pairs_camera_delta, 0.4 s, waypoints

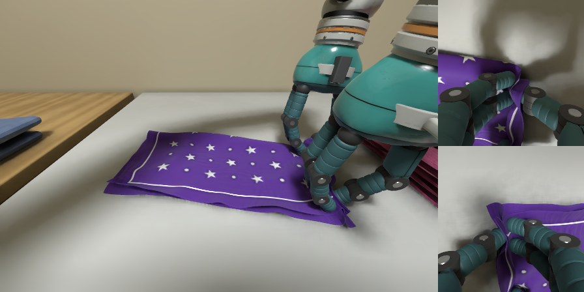R 131 55 215, -11 77 63, -99 -16 3, 0, tips 0 -13 146, 12 3 147, -12 4 146. L 144 -3 311, -11 91 39, 99 15 -5, 0, tips 0 10 146, 12 -4 147, -12 -4 147. Base. Head 0 31. Camera 178, 0 -85 -52

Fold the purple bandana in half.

R: position x=-2 y=-3 z=-2 rotation rx=-0.1 ry=+0.1 rz=-0.2 thumb thumb_x=+0 thumb_y=+31 thumb_z=-19 index index_x=+0 index_y=-25 index_z=-15 middle middle_x=+0 middle_y=-22 middle_z=-14 | L: position x=-1 y=-3 z=+0 rotation rx=+0.0 ry=-0.4 rz=-0.2 grip=+1 thumb thumb_x=+0 thumb_y=-31 thumb_z=-20 index index_x=+0 index_y=+24 index_z=-14 middle middle_x=+0 middle_y=+24 middle_z=-14 | base forward=+0 left=+0 turn_left=+0.0
